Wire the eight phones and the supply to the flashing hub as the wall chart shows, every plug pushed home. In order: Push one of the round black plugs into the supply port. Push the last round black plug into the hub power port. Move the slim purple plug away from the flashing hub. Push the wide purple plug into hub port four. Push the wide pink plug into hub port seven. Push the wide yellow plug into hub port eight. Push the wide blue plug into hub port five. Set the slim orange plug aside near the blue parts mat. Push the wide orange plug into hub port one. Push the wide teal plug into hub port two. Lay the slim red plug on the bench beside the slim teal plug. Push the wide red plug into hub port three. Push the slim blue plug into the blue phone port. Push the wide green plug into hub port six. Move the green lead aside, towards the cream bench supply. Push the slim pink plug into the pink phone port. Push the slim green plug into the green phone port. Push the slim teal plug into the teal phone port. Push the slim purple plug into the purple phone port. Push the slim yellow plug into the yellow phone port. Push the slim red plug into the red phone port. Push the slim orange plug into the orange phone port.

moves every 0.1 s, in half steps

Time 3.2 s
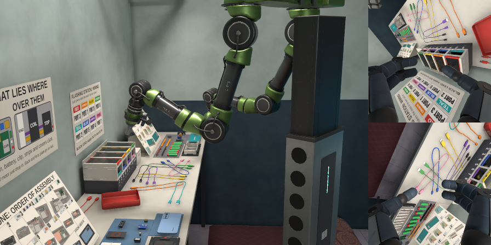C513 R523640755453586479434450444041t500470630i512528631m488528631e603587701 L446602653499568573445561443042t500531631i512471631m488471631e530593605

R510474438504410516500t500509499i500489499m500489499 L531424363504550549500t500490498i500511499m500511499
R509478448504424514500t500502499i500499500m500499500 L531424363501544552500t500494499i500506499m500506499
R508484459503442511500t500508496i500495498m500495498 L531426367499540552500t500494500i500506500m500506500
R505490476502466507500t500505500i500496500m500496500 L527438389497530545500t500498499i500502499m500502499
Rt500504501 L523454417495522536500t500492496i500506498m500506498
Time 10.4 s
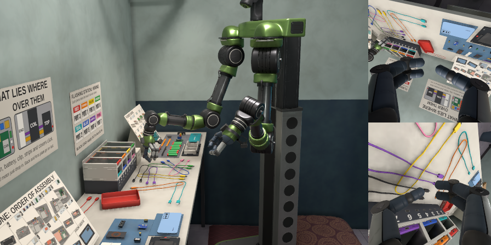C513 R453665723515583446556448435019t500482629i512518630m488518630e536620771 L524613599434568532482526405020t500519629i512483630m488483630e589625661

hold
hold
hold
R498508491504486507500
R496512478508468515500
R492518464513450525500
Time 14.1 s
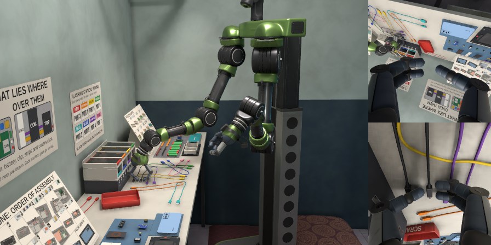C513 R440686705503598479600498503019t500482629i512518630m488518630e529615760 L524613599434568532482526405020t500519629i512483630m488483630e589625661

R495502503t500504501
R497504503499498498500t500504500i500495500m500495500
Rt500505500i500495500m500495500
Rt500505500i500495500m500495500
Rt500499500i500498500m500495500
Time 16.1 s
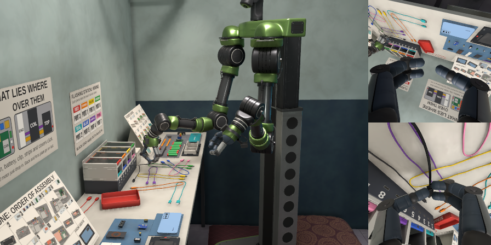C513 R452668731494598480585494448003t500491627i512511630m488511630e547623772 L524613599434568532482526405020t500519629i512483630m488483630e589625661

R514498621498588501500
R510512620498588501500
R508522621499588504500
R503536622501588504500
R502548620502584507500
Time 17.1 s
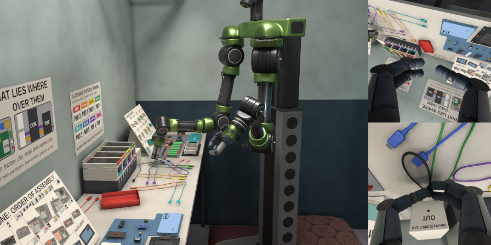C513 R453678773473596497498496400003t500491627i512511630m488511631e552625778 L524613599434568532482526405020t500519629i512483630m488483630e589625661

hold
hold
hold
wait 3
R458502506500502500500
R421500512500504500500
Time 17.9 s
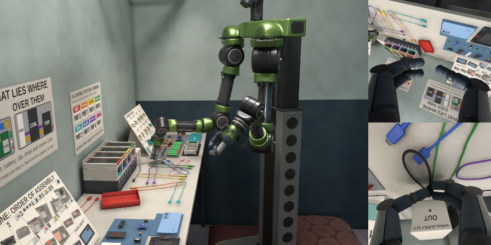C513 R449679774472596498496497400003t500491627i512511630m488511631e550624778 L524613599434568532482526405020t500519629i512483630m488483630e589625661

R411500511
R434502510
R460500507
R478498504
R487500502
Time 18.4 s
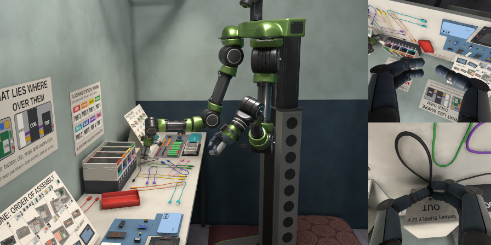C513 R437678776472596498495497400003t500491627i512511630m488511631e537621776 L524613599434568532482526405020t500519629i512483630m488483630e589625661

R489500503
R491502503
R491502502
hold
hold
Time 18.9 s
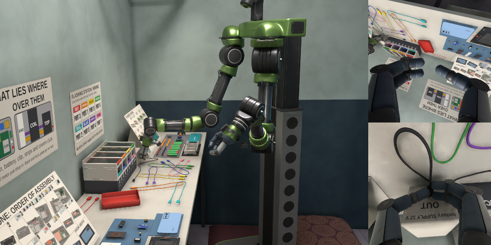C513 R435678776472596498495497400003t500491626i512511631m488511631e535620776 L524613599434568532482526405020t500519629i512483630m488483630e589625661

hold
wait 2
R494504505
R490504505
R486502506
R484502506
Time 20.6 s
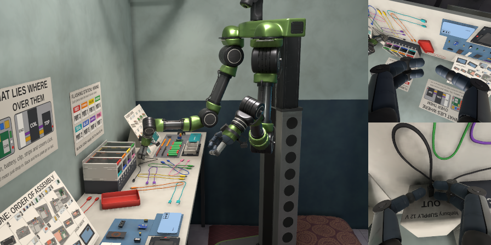C513 R434678776472596498495497400014t500484629i512515631m488515630e533619776 L524613599434568532482526405020t500519629i512483630m488483630e589625661

R508502500i500501500m500501500
R513502500
R513502500m500499500
Ri500499500
hold
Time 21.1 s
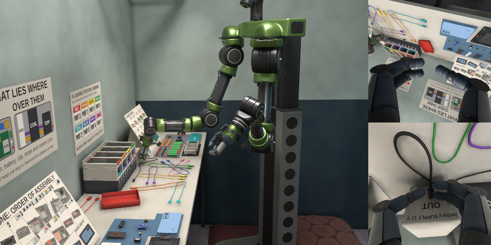C513 R435678776472596498495497400015t500484629i512515631m488515631e535620776 L524613599434568532482526405020t500519629i512483630m488483630e589625661

hold
Rt500505500i500495500m500495500
Ri500495500
Rt500505500i500495500m500500499
Rt500505500i500495500m500502500
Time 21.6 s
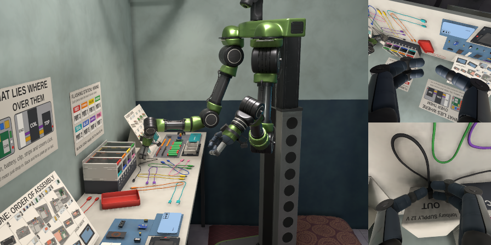C513 R436678776472596498495497400007t500488630i512510631m488513631e535620776 L524613599434568532482526405020t500519629i512483630m488483630e589625661

Rt500500499i500495500
Rt500503498i500497499m500497499
Rt500510493i500492495m500491496
Rt500516489i500489492m500487493
Rt500516489i500488492m500487494
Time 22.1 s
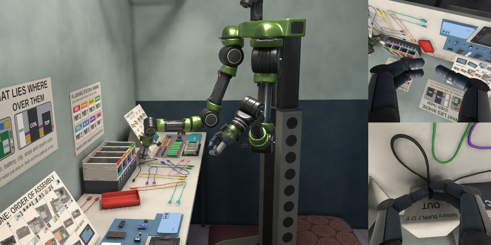C513 R435678776472596498495497400003t500491628i512508630m488512630e535620776 L524613599434568532482526405020t500519629i512483630m488483630e589625661

Rt500514490m500488494
R499500502t500514490
R495502503t500514490m500487492
R491502503i500488492
R486502504
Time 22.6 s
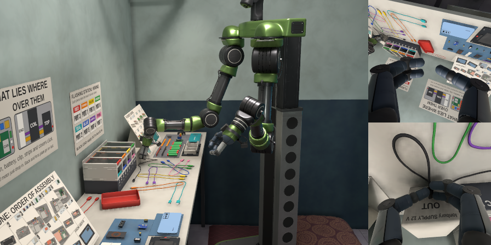C513 R435678776473596498495497400002t500492628i512508630m488512630e534620776 L524613599434568532482526405020t500519629i512483630m488483630e589625661

R482500505
R478500504
R475500505
hold
hold
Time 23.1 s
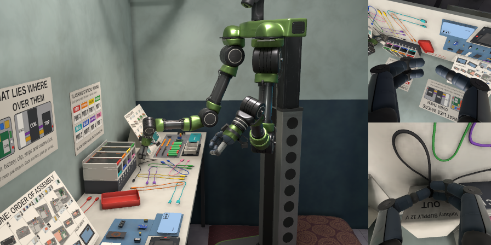C513 R435678776473596499495497400002t500492626i512509631m488512630e533619776 L525613599434568532482526405020t500519629i512483630m488483630e589625661

R482502503
R487502502
R495502503
R498502501
hold
R498502501
hold
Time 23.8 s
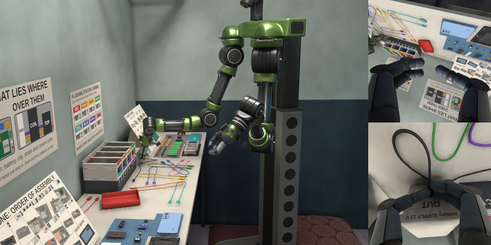C513 R435678776473596498495497400002t500492626i512509631m488512631e534620776 L524613599434568532482526405020t500519629i512483630m488483630e588625661

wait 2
Rt500511493i500488493m500488493
Rt500503498i500496496m500495496
Rt500493502i500505499m500502499
Rt500489503i500508500m500505500
Rt500488503i500509501m500506500
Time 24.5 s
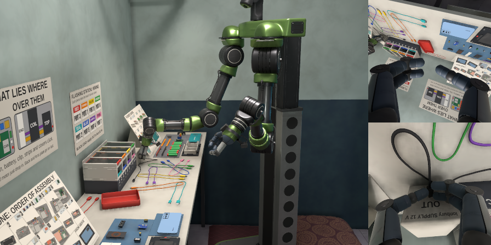C513 R434678776472596498495497400009t500487628i512512629m488514630e534620776 L524613599434568532482526405020t500519629i512483630m488483630e589625661

Rt500493502i500508502
Rt500498501i500503501
Rm500500501
R506494502i500499500
R510482501
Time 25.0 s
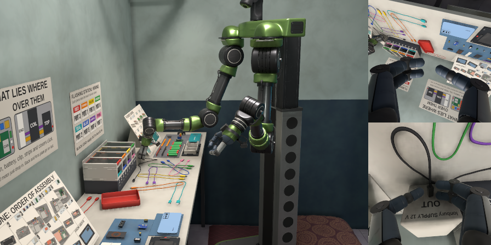C513 R434678776472596498495497400020t500481630i512519631m488518631e534620776 L524613599434568532482526405020t500519629i512483630m488483630e589625661

R515466500
R517454499
R521456477498498499500t500495500i500505500m500506500
R529466438496494499500
R530476398494490500500
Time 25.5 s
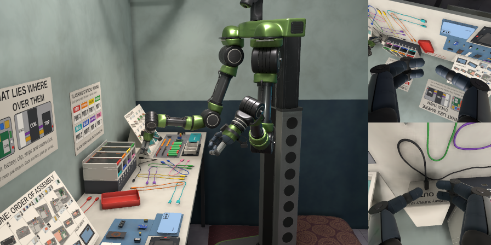C513 R438669772472596497496496400026t500478630i512521631m488521631e537621775 L524613599434568532482526405020t500519629i512483630m488483630e589625661

R527480376489488501500
R517484365487488502500
R508486362485490502500
R500490362485492502500
R493496362483492501500
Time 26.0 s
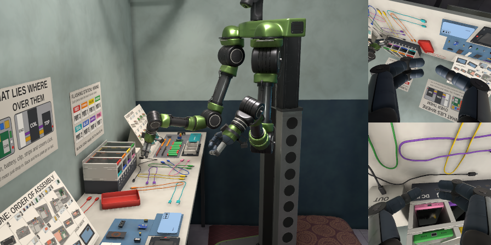C513 R441665742471595486504487401030t500476630i512523631m488523631e536620768 L524613599434568532482526405020t500519629i512483630m488483630e589625661

R484504364483494501500
R476514365484496499500
R463528372481498501500
R452542381480498502500
R450548403480498504500
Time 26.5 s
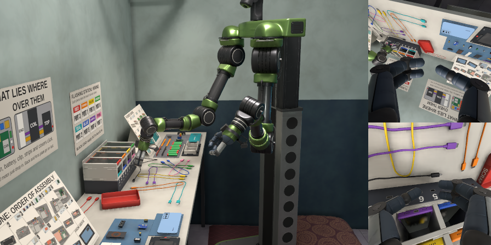C513 R435670711471592474507475404030t500476630i512523631m488523631e525612755 L524613599434568532482526405020t500519629i512483630m488483630e589625661

R455542434482498505500
R467532463486498504500
R480520484491500503500
R489512495
R496506501498500501500
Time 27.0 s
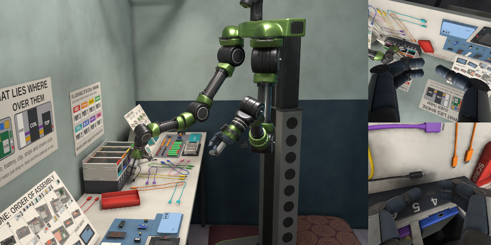C513 R427676701469589465509466406030t500476630i512523631m488523631e518605750 L524613599434568532482526405020t500519629i512483630m488483630e589625661

hold
hold
hold
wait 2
R499518504
R496534505
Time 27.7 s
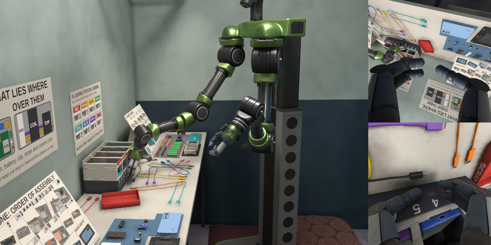C513 R427678701469588465509466406030t500476630i512523631m488523631e517605750 L524613599434568532482526405020t500519629i512483630m488483630e589625661

R496540505
R499536504
R499524502
R501514502
R512508502
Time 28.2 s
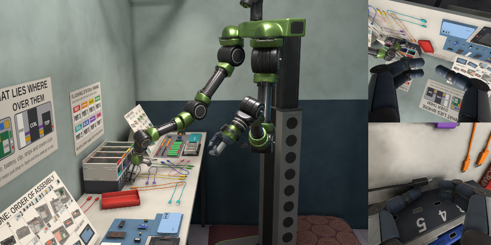C513 R426684702469588465509466406030t500476630i512523631m488523631e515602749 L524613599434568532482526405020t500519629i512483630m488483630e589625661

R522506502
R531504501t500499500
R534504500
R534504500
R534504500t500498501
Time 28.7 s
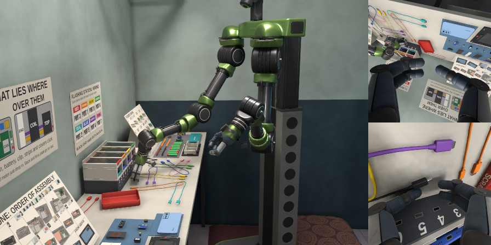C513 R432684701469588465509466406029t500477629i512523631m488523631e520607751 L524613599434568532482526405020t500519629i512483630m488483630e589625661

R534502500
R531504501
R523504501t500498501
R512504502t500498501
hold
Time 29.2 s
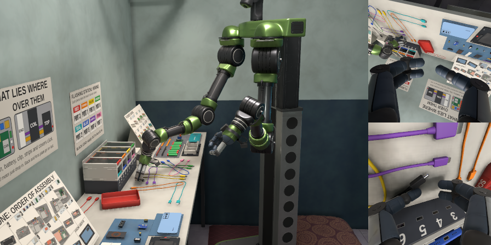C513 R437684701469588465509466406030t500477629i512523631m488523631e525611753 L524613599434568532482526405020t500519629i512483630m488483630e589625661

hold
Rt500497502
hold
hold
R499498502
R498492501
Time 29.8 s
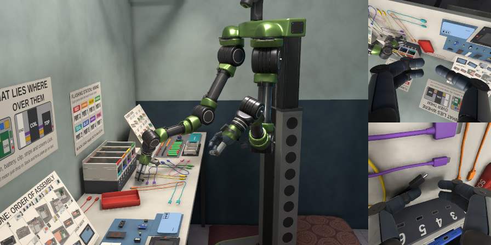C513 R437684701469588465509466406031t500476630i512523631m488523631e525611753 L524613599434568532482526405020t500519629i512483630m488483630e589625661

R495478503t500497501
R496462501t500501500i500498500m500498500
R498452499492520500500t500506499i500495500m500494500
R499446496484546497500i500495500
R502446494478570496500t500502498i500499499m500499499
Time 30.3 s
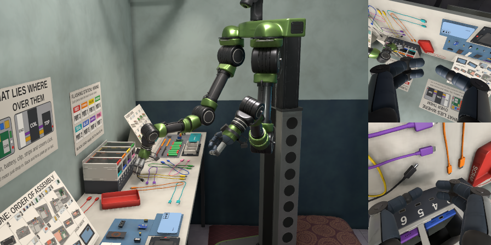C513 R436674701464586465493460409023t500479630i512519631m488519631e526611753 L524613599434568532482526405020t500519629i512483630m488483630e589625661

R506448493475582493500t500506497i500496498m500496498
R510454495475586493500t500501500i500499500m500499500
R513462498475588494500t500504499i500497499m500496499
R516472501476590495500t500506497i500495498m500494498
R518480501478590496500t500500501i500500501m500501501
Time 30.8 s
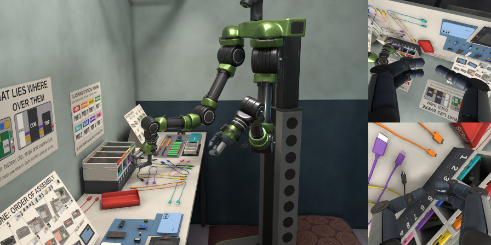C513 R438665700448583480438447443013t500485627i512515629m488514629e526611752 L524613599434568532482526405020t500519629i512483630m488483630e589625661

R520486502478590498500m500502501
R520490502477590499500
R522496504477590499500
R522500504477590501500i500501500m500501500
R523502507477588501500
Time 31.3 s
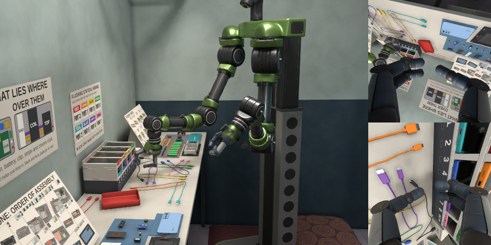C513 R442663700442582506419442506019t500482630i512517631m488517631e528612752 L524613599434568532482526405020t500519629i512483630m488483630e589625661

R524502505477588501500
R522504504475588501500
R522506504472590502500
R521506506470588502500
R521506506470588502500
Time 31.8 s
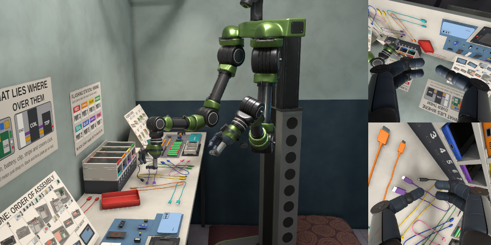C513 R447664701453584526446449567019t500482630i512518631m488517631e531613753 L524613599434568532482526405020t500519629i512483630m488483630e589625661

R519506506469586499500
R517508505468586497500
R517510505464586495500
R517510505464586495500
R515508505466574494500
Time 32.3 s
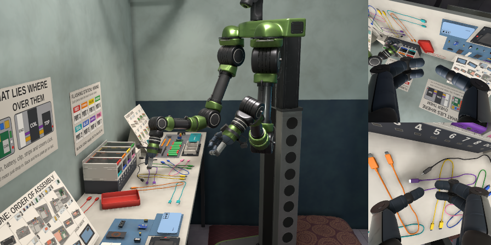C513 R451666702475593528502472596019t500482630i512518631m488517631e534616756 L524613599434568532482526405020t500519629i512483630m488483630e589625661

R511508503473558494500
R508506502482536497500
hold
R503502503498506499500
R501500502
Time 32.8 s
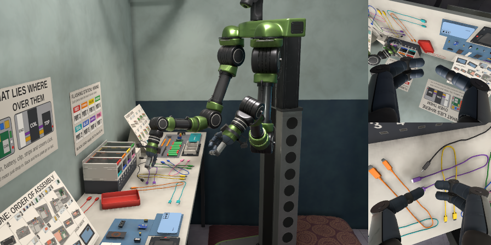C513 R453667702483596523522482596019t500482630i512518631m488517631e535617758 L524613599434568532482526405020t500519629i512483630m488483630e589625661

hold
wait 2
B500501498
B502508488
B504520472
B507531456
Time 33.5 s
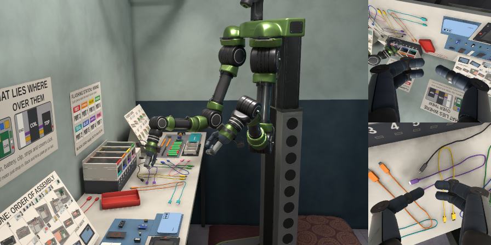C513 R451666705484596523526482595019t500482630i512518631m488517631e536617757 L519613599435568534478526406020t500519629i512483630m488483630e586625658

B510540444
B512545437
B512545435
B511542438
B509536447
